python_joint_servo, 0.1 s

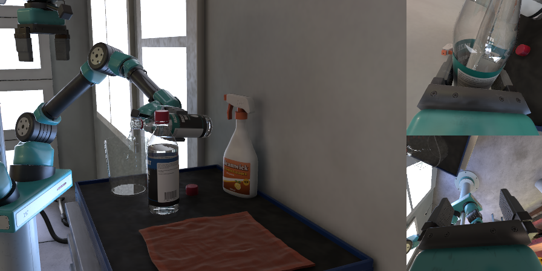R joints 3 2 81 -20 96 18, 433 -493 373, 0 0 -100, -41 -91 0, 94. L joints -27 53 78 136 32 -62, 712 -271 168, 62 -78 0, -10 -8 -99, 69. Camera 896 -1427 395, -9 97 -21, 100 10 0
right.servo_j([0.057, 0.036, 1.407, -0.352, 1.671, 0.322])
right.gripper.move(0.094)
left.servo_j([-0.476, 0.930, 1.358, 2.377, 0.559, -1.089])
left.gripper.move(0.069)

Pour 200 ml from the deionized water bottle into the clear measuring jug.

left.servo_j([-0.477, 0.927, 1.356, 2.374, 0.555, -1.110])
left.gripper.move(0.064)
